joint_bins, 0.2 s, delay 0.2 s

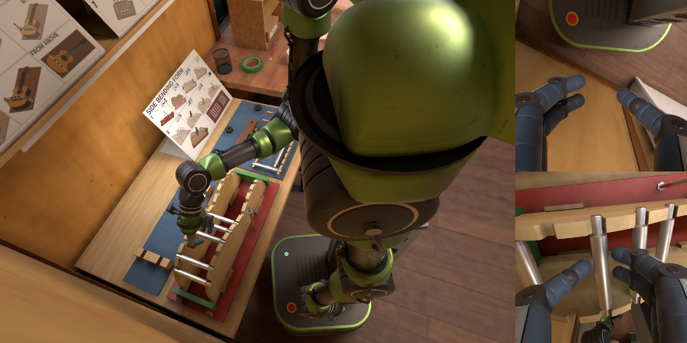R joints -32 -4 103 24 -66 142, 408 31 995, -1 1 -100, -40 -92 0, 21, tips 0 -19 145, 12 19 146, -12 19 146. L joints -3 -17 40 2 -63 1, 34 220 661, 0 0 -100, -100 0 0, 34, tips 0 26 146, 12 -25 147, -12 -25 147. Torso joints 841. Base. Camera 167 391 1846, 6 -56 -83, -99 4 -10

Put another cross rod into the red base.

128 128 138 126 118 132 47 128 128 128 128 128 128 128 128 128 128 128 128 128 128 128 69 128 128 128 128 128 128 128 128 128 128 128 128 128
